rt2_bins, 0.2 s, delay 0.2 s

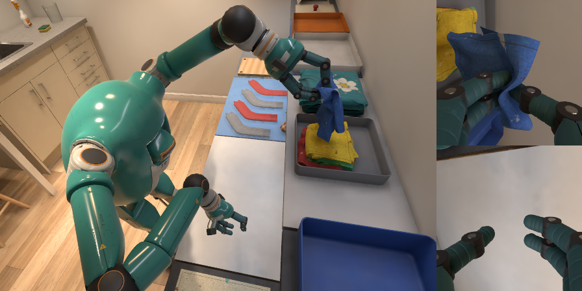R 451 -201 117, 46 0 -89, -89 0 -46, 31, tips 0 -24 145, 12 23 147, -12 24 147. L 633 -56 563, 84 -14 -53, 53 1 85, 0, tips 0 7 142, 12 -6 144, -12 -6 144. Base. Camera 526 -557 877, -20 67 -71, 97 22 -7

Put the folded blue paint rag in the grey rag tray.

0 128 128 128 128 128 128 193 128 128 128 128 128 128 128 128 128 146 128 126 128 126 128 255 128 128 128 128 128 128 128 128 128 128 128 128
